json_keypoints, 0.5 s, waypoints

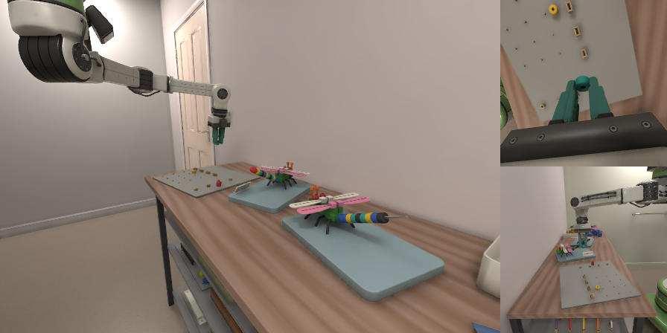R 899 75 194, 4 21 -98, 98 -20 0, 20. Base. Camera 176 -753 325, 74 64 -23, 65 -76 -1
{"arm": {"points": [894.3, 49.6, 311.5, 879.2, 78.9, 194.4, 918.7, 70.8, 194.2]}, "base": [0.0, 0.0, 0.000]}

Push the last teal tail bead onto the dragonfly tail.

{"arm": {"points": [893.6, 47.7, 311.9, 883.0, 76.9, 194.9, 915.1, 70.3, 194.9]}, "base": [-21.7, -87.3, -0.189]}
